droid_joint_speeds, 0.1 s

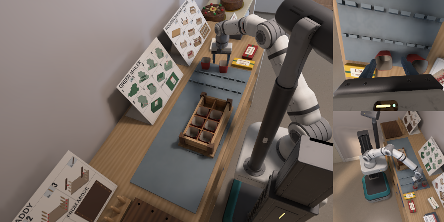R joints -47 44 77 0 58 35, 500 469 97, 0 0 -100, -20 98 0, 69. Torso joints 512. Base. Camera -537 197 1033, 50 36 -79, 41 -90 -15

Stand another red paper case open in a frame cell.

[-0.01, -0.01, 0.01, 0.01, 0.00, 0.01, 0.37, 0.000, 0.061, 0.004, -0.05]
